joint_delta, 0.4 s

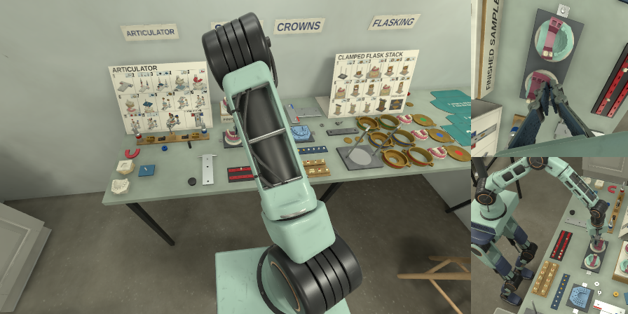R joints -21 49 -25 84 24 53 47, 605 45 66, 1 1 -100, -85 -52 -1, 5. Torso joints 395. Base. Camera -5 127 674, 61 -7 -79, -11 -99 0

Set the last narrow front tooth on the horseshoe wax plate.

R500500500500500500500505 B500500500
